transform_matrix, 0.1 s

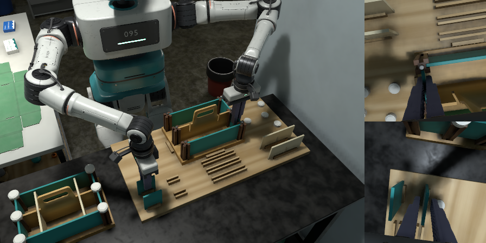R 538 -75 79, 0 0 -100, -100 -10 0, 22. L 393 327 100, 0 0 -100, 9 -100 0, 5. Base. Camera 1124 -184 986, -64 25 -72, 34 94 2
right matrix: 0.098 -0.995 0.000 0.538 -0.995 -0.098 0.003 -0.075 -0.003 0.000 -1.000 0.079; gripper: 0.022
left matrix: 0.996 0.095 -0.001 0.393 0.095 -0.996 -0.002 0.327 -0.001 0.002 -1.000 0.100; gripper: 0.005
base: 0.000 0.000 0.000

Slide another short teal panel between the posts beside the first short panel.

right gripper: 0.000
left matrix: 0.996 0.095 0.002 0.393 0.095 -0.995 0.006 0.327 0.002 -0.006 -1.000 0.100; gripper: 0.022
